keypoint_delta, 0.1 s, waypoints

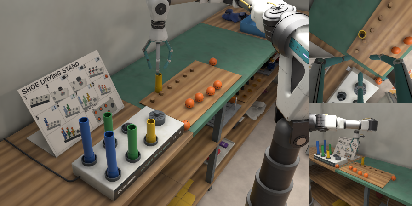R 21 729 1283, 0 100 -1, 86 -1 -51, 63, tips 0 -38 199, 33 19 199, -32 19 199. Base. Camera 1742, 1 58 81, 100 -1 0

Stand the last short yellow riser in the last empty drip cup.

R503515567498500500508498499t500499500m500500500 B500500500
